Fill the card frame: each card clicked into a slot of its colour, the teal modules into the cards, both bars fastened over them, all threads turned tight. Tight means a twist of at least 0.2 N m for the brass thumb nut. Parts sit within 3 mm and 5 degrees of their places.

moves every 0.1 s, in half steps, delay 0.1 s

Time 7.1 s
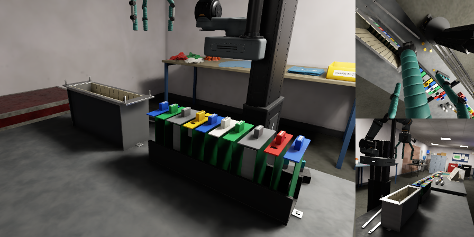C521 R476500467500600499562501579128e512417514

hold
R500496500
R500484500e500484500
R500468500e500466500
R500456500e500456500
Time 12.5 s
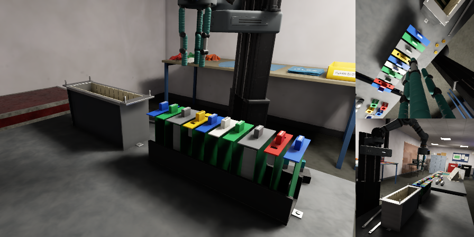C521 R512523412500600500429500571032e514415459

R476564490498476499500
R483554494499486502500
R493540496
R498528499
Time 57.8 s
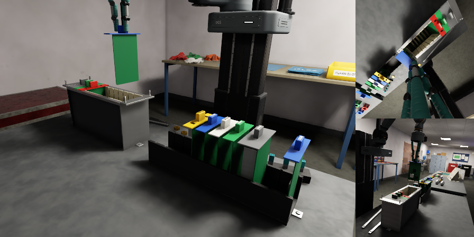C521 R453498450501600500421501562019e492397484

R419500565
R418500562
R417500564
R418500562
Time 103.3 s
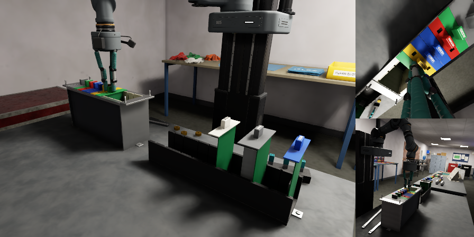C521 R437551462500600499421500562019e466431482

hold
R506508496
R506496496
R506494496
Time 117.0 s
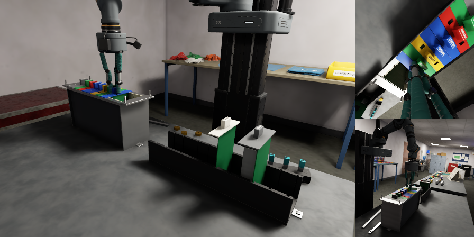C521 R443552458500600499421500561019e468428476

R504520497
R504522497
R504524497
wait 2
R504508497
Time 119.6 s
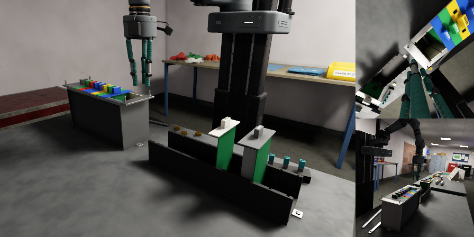C521 R477539432500600500421500561031e495415455

R587500431
R586500433
R586500433
R585500430
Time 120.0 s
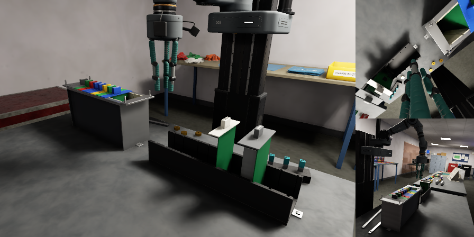C521 R494539419500600500421500561031e505415446

R585500430
R587500431500502500500
R586502433
R584502432
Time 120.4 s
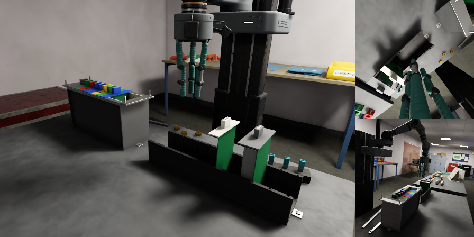C521 R513539404500600500421500561031e520417436

R578504436
R567510446
R547518463
R522526482
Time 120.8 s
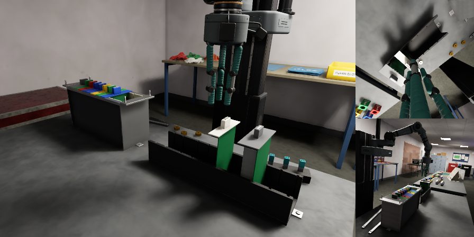C521 R532541390500600501421499562031e534423426

R505524494
R498512499
R500504500
hold
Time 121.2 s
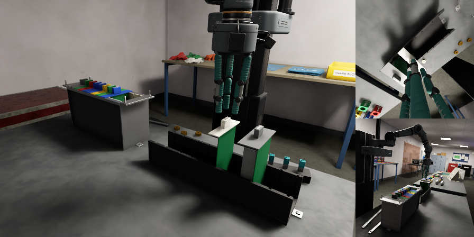C521 R534545388500600500421500562031e535425425

R500500500
hold
hold
R498518499
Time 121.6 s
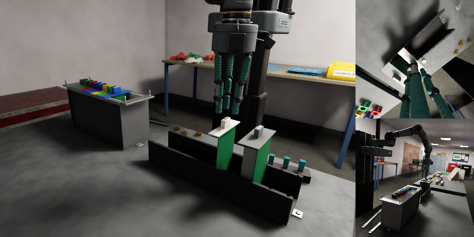C521 R534545388500600500421500561031e535425425

R498536499
R498542499
R500538500
R500522500
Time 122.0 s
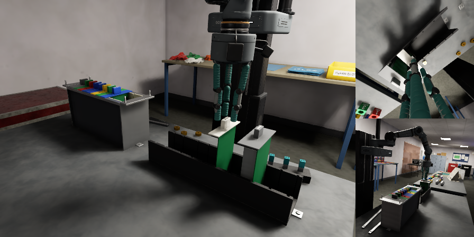C521 R533552388500600500421500561031e535432422

hold
hold
R499500502498500499468
hold
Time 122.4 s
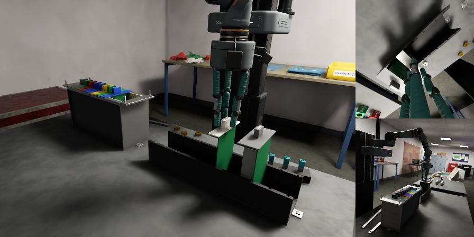C521 R533554388500600500421500561031e535432422

R500500500500500500500
hold
hold
hold
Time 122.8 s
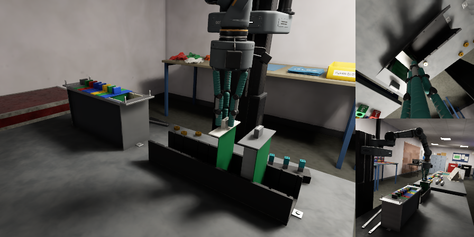C521 R533554388500600500421500561021e534432422

hold
hold
R500494500
R500470500
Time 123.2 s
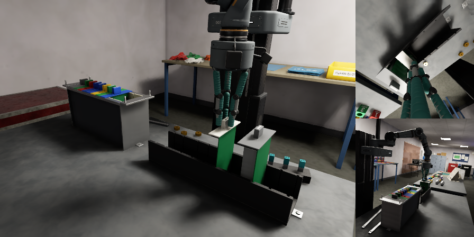C521 R533554388500600500421500562020e534432422

R500442500
R500416500
R498398499
R498392499
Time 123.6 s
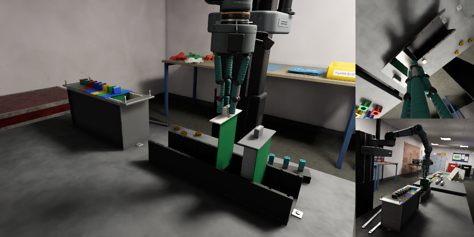C521 R533542388500600500421501561019e534423426

R500392500
R500394500e499448542
R499394502
R493396505
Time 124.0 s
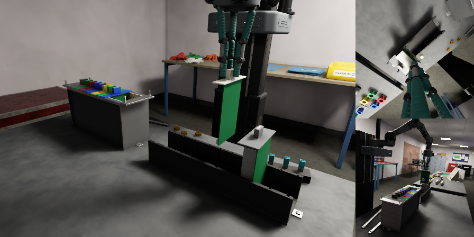C521 R533519388500600499421500561019e535409435

R483404512
R457434533
R431468555
R414488567
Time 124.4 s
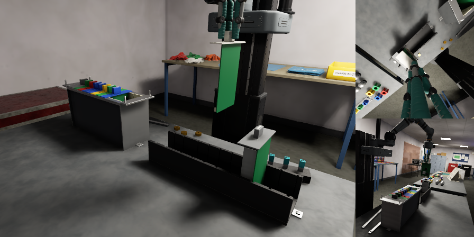C521 R529499392500600499421500561019e533400445

R413496569
R416500566
R419500565
R416500566
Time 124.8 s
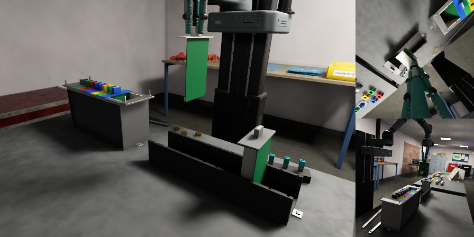C521 R510498406500600499421501561019e522395456

R416500568
R416498568
R416498568
R416500566
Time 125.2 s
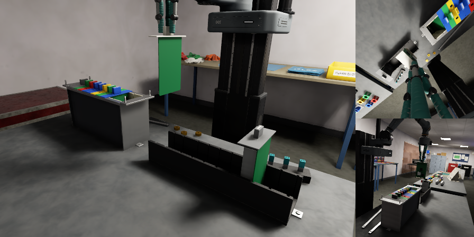C521 R491498420500600499421501561019e512394466

R416500566
R416500566
R416500566
R416500566
